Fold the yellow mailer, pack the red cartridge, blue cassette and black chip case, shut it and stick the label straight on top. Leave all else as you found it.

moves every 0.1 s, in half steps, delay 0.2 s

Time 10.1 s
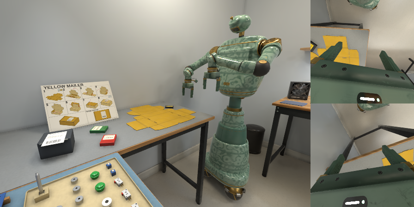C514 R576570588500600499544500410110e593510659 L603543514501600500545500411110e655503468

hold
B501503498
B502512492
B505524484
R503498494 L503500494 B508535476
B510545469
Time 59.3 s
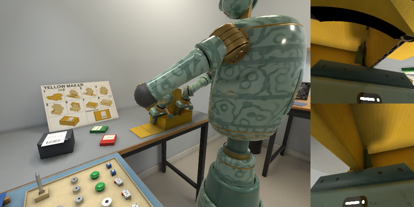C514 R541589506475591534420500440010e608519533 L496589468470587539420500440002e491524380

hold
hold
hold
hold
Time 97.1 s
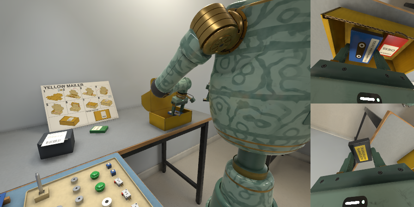C514 R607568540475597508469500405049e670506484 L534583485484597520420500439068e507523412

L500516498
hold
hold
hold
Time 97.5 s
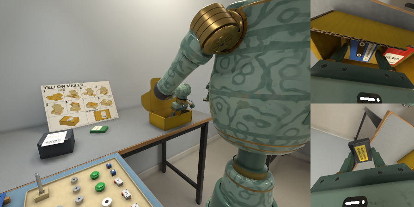C514 R607568540475597508469500405049e670506484 L534589485484597520420500440079e509525411

hold
R484492478490500499500 L500482500
R464482454478502496500 L500462498
R444474434469502493500 L500436496
R431468421465504493500 L501414490
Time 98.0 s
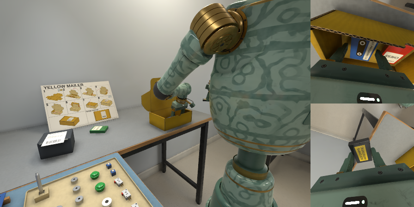C514 R604567537476597503469495405049e670506484 L534586485484597521420500439079e508524411

R425462418469504493500 L499402486500504500500
R423456424478502496500 L492402479502508504500
R420452432492502497500 L469418463503520510500
R418450438504502500500 L445436446505532515500
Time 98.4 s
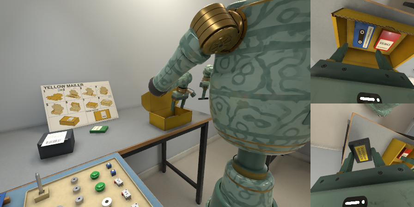C514 R587559519481596480466474410049e658503489 L534565482484596522419500442079e501519412

R417458442512504501500 L428446439506538519500
R417470444514504501500 L422450436506542521500
R415492444516502504500 L422452438504542518500
R415512444516502504500 L419456444503540514496
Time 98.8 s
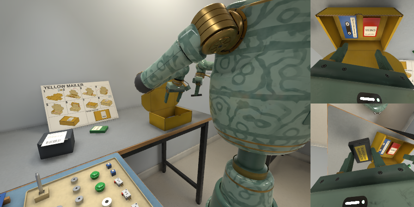C514 R569550506481597487463480409049e649500490 L520552470479592532406491466079e484514399

R415524442516502504500 L412460451497538510500
R415532440516502504500 L406462459492534503500
R415536440518502504500 L403464468488530499496
R419536442516502504500 L400468474486528497500
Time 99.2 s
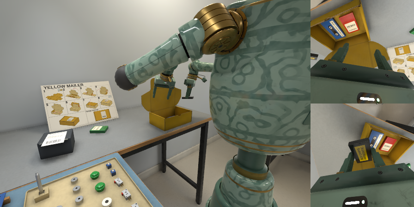C514 R550555493479598499462491408049e635504488 L501543459483591537401484494075e471506381

R434530451514500503500 L400468476486528495496
R451522465510500503500 L400468476484528494500
R474510479506500503500 L400466474484528494496
L406468477486528495500
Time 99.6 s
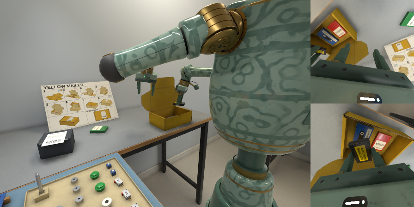C514 R535561483477597509462499408049e621508483 L479536453494595529402488517067e465497369

L425472489486532497496
L451478503488536497500
L492488523490540499496
L528494541492544501500
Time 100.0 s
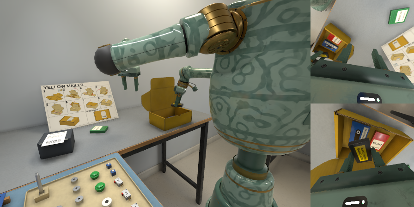C514 R534562482476597510462500408049e620508482 L462530451504598520409496541059e464493370

L557500556492548501496
L570502563494548501500
L563504554496540502496
L547502539498530502500
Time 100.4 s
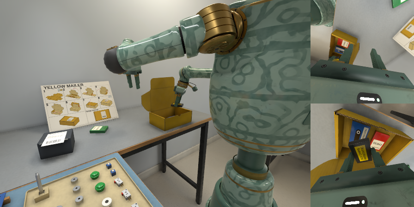C514 R534562482476597510462500408049e620508482 L472530462510599511429499570051e468493386

L524500520500516502496
L508500505500506500500
L502500498500500500496
R500500500
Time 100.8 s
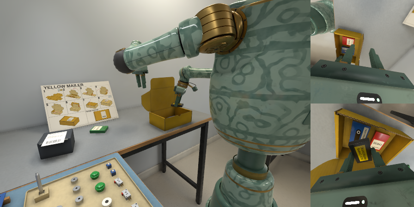C514 R534562482476597510462500408049e620508482 L478530468511599508440500580043e471493393

L500498500500500500496
hold
hold
R496510502
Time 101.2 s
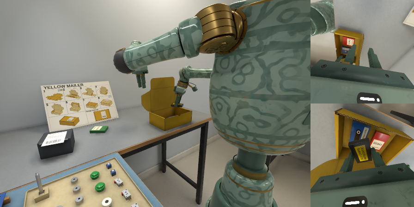C514 R534562482476597510462500408049e620508482 L478530468511599508440500580035e471493394

R493522505500502500500
R495536508
R497548506
R500556502
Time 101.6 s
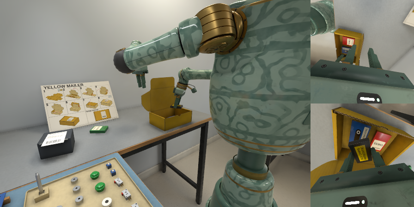C514 R533567483476597510461500408049e619510480 L478530468511599508440500580035e471493394

R500554498
R500552498
R502546500
R502536500
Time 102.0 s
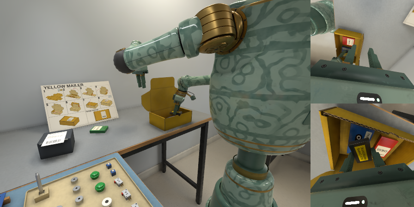C514 R533579483476597510461500408049e618516477 L478530468511599508440500580035e471493394

R502528498500500500511
R500514498
hold
hold
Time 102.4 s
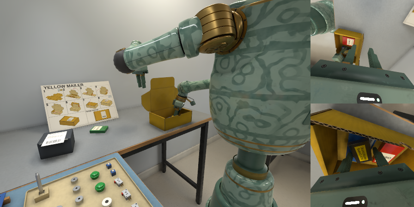C514 R533585483476597510461500408060e617519475 L478530468511599508440500580035e471493394

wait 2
R500482500
R502462498
R504436496
R507416495
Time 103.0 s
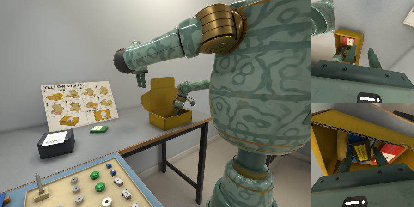C514 R533582484476597510461500408060e618517476 L478530468511599508440500580035e471493394

R518410498496496498500
R533414507490490497500
R556428525482480494500
R572440541477474490500
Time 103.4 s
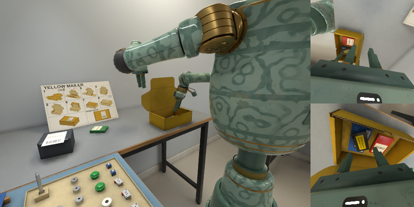C514 R536565483477597508463499407060e623510482 L478530468511599508440500580035e471493394

R580446548473470489500
R582448550475468490497
R573446559485468492500 L500500498
R560444570496470496496
